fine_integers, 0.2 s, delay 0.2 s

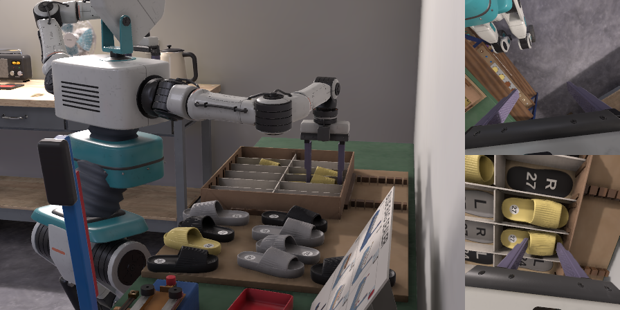R 377 -496 59, 0 0 -100, 47 -88 0, 75. L 393 272 250, 0 0 -100, 0 100 0, 128. Base. Camera -1180 -1549 626, 72 65 -26, 66 -75 -1
37735,-49604,5949,30448,7610,67,7486,39325,27217,25024,-20,31402,-1,12800,0,0,0

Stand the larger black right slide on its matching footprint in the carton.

35166,-50724,10942,30643,7170,149,7486,39324,27218,25026,-20,31402,2,12800,-11,5,0
